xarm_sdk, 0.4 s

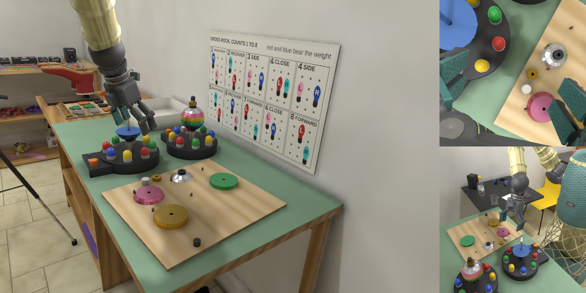R 637 -104 1001, 33 7 -94, 17 -99 -2, 106. Camera 214 -872 1305, 66 64 -39, 71 -70 5
arm.set_servo_cartesian([636.6, -104.5, 1000.8, -179.0, -20.0, 9.4])
arm.set_gripper_position(805)

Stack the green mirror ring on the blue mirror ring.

arm.set_servo_cartesian([665.8, -191.6, 966.3, -179.2, -13.5, 9.2])
arm.set_gripper_position(809)
